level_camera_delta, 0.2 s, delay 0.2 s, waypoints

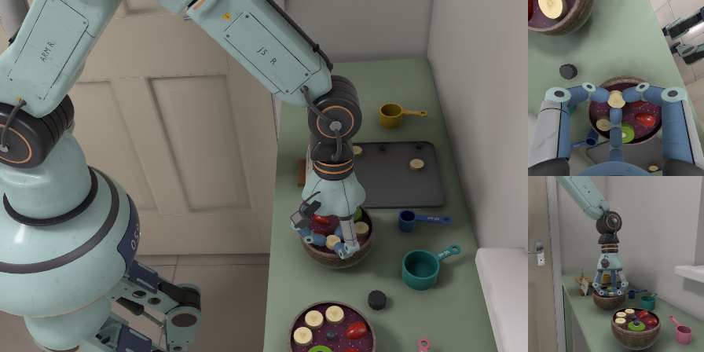R 35 717 548, -3 98 -17, -39 14 91, 21, tips 0 -19 132, 16 9 132, -16 9 132. Camera 1641, -8 70 71, 99 11 0

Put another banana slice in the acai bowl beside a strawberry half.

R499506501501500499485t500502500i497499499m503499499
